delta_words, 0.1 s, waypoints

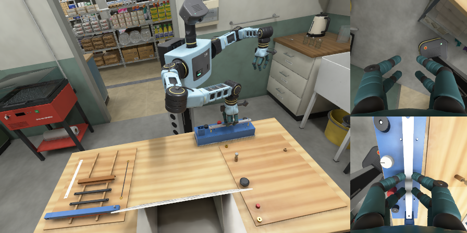R 214 662 769, 0 100 0, 11 0 -99, 10, tips 19 -13 130, 19 13 131, -19 13 131, -19 -13 131. L 509 536 1171, 0 100 0, -81 0 -59, 29, tips 19 23 131, 19 -23 131, -19 -22 131, -19 22 131. Base. Camera 770, -9 60 80, 99 14 0

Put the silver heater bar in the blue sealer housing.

R down 8 tipaway 0 close 10t500518492i500470483m500470483r500530483 L up 1 near 1 tipaway 0i500500500m500500500r500499500 B500500501
